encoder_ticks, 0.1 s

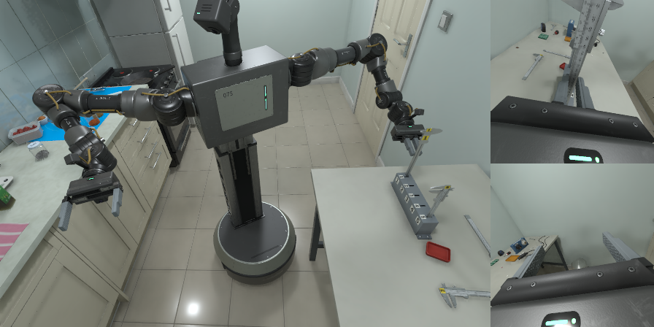R joints 68 118 -89 144 21 -32 -98, 415 -530 434, 99 -13 -7, -13 -99 -1, 110. L joints 81 98 -129 102 28 23 -104, 446 557 201, 87 -42 -26, -43 -90 1, 15. Torso joints 807. Base. Camera 915 -283 908, -70 22 -68, 39 92 -10
2817,3389,1034,3684,2283,1683,938,110,2965,3165,579,3204,2367,2308,860,15,807,0,0,2048

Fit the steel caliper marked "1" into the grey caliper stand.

2817,3389,1035,3684,2282,1683,939,110,2964,3159,573,3199,2379,2313,856,0,807,0,0,2048
